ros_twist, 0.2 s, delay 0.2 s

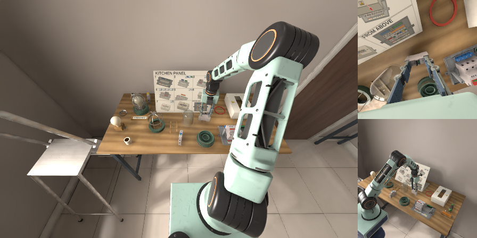R 552 -50 77, 1 -1 -100, -19 -98 1, 44. Base. Head 0 50. Camera -3 135 686, 64 0 -77, 0 -100 0

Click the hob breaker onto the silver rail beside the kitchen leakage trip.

twist: {linear: {x: -0.018, y: -0.033, z: 0.146}, angular: {x: -0.07, y: -0.17, z: 0.43}}
gripper: {position: 0.035}
cmd_vel: {linear: {x: 0.000, y: 0.000}, angular: {z: 0.00}}
head: {pan: 0.00, tilt: 0.00}
